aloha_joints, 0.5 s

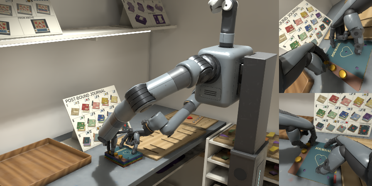R joints 37 12 -88 83 -10 -60 133, 450 182 46, 8 52 -85, 97 -23 -4, 50, tips 20 1 124, 28 92 126, 6 44 74, -13 41 65. L joints 30 74 -72 89 -63 14 127, 494 262 51, 3 -2 -100, -76 65 -4, 11, tips 18 -34 123, 25 -62 124, 6 -61 124, -13 -41 58. Torso joints 778. Base. Camera -516 1480 806, 55 -79 -27, -82 -58 3
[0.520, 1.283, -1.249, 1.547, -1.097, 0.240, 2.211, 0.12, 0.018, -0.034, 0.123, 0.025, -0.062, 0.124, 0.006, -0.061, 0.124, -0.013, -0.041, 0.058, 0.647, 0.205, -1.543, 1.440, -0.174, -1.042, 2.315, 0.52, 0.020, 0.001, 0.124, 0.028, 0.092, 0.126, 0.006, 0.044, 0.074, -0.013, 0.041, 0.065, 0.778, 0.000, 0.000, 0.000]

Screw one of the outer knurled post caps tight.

[0.416, 1.209, -1.071, 1.459, -1.004, 0.456, 1.878, 0.00, 0.017, -0.042, 0.121, 0.025, -0.057, 0.123, 0.006, -0.058, 0.123, -0.013, -0.042, 0.057, 0.645, 0.196, -1.550, 1.415, -0.174, -1.039, 2.318, 0.55, 0.016, -0.001, 0.124, 0.027, 0.093, 0.125, 0.006, 0.044, 0.074, -0.013, 0.041, 0.066, 0.777, 0.000, 0.000, 0.000]
